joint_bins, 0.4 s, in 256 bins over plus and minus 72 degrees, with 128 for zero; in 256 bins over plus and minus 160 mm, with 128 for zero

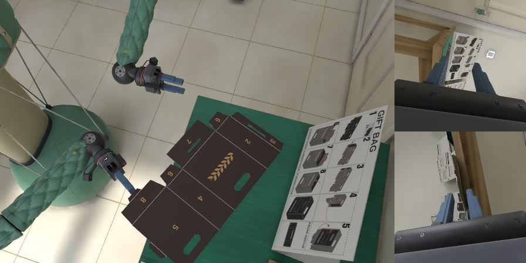R joints 20 41 -70 116 -57 -100 6, 607 -228 800, 85 -53 0, 0 0 -100, 25. L joints 68 41 -124 119 -42 -93 30, 664 148 842, 100 -3 0, 0 0 100, 50. Torso joints 741. Base. Camera 946 -470 1969, -14 38 -91, 96 27 -4

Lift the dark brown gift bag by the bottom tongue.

131 130 129 125 132 131 130 59 128 128 128 128 128 128 128 116 127 128 128 128
